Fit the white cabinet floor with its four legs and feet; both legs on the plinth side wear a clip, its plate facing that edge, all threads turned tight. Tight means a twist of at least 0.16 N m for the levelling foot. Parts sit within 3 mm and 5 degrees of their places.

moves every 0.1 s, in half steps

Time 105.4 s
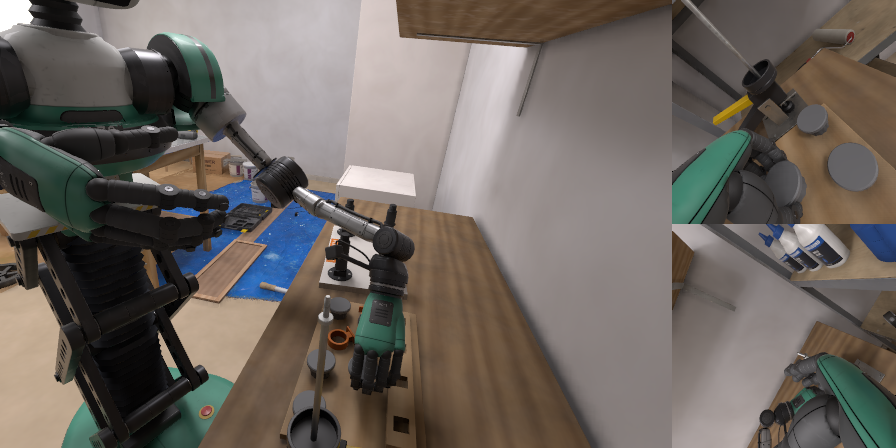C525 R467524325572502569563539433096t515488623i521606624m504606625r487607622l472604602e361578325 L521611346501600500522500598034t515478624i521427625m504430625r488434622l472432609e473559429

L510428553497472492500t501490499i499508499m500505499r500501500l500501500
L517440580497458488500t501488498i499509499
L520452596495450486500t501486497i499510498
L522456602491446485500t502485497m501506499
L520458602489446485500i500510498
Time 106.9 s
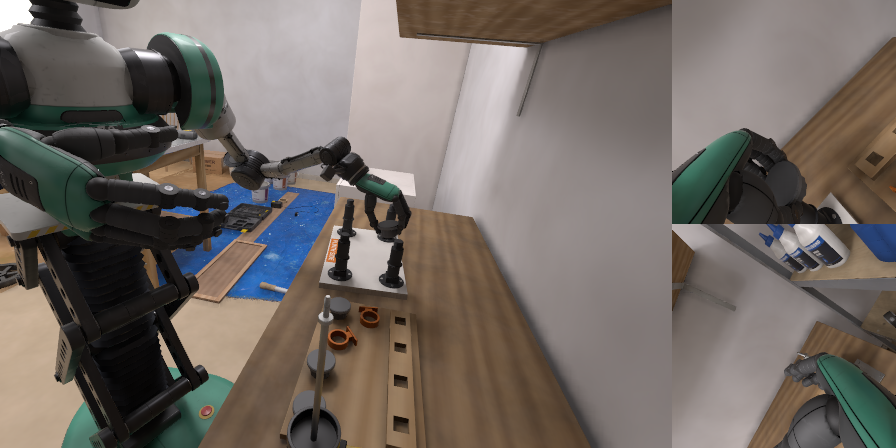C525 R466524325572502569563539433096t515488623i521606624m504606625r487607622l472604602e361578325 L538579422528596494410528533032t515477624i522428625m504431625r488435622l472433609e442570483

L527488607487444509500
L527490607487444511500
L527492605489444513500
L526494602489444515500
L526494602491444515500
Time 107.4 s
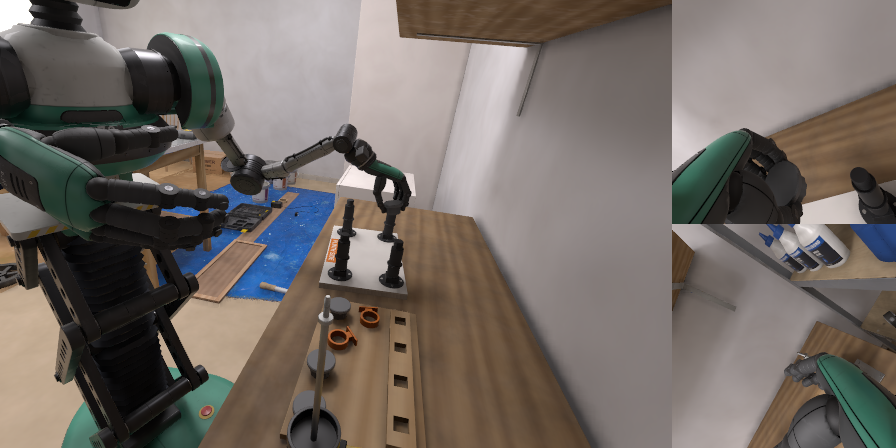C525 R467524325572502569563539433096t515488623i521606624m504606625r487607622l472604602e361578325 L545576450521598495404520482032t515477624i522428625m504431625r488435622l472433609e442572479

L526496602493444515500
L528496603493444515500
L528498603495446516500
L526500602497446518500
L524500596499448518500e552466502
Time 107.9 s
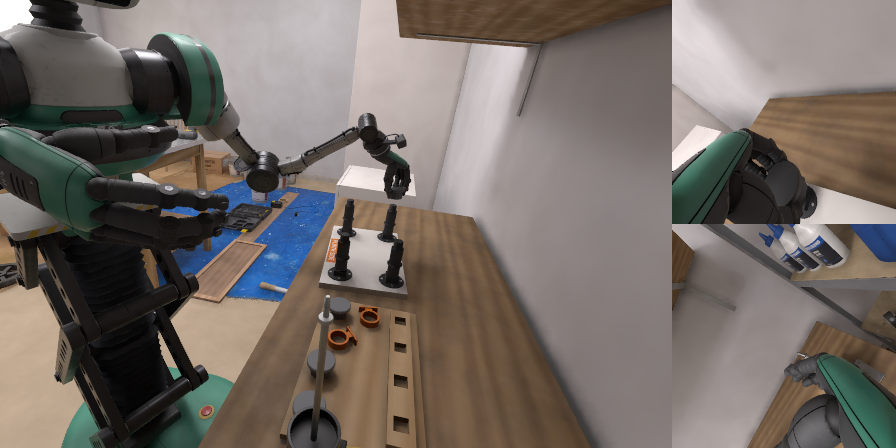C525 R467524325572502569563539433096t515488623i521606624m504606625r487607622l472604602e362578325 L552575477509600498423506437032t515477624i522428625m504431625r488435622l472433609e453568477

L523500586499452516500e550462504
L518502572501460512500e542466503
L514502553501470510500
L507502533501480506500
L503500514
